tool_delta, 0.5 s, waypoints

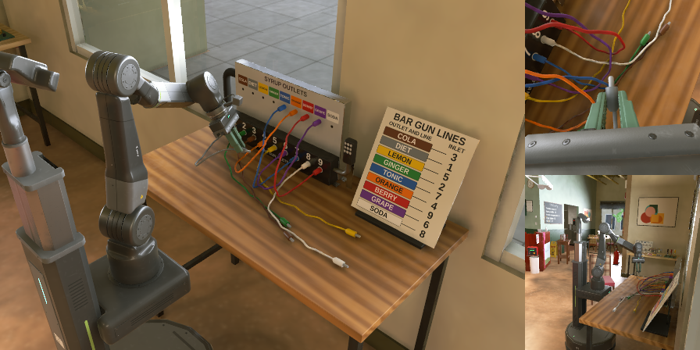R -76 868 1455, 48 86 -15, -29 0 -96, 16. Base. Camera 1061, 0 56 83, 100 0 0

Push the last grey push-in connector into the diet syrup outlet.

R457365452534500441484 B500500500
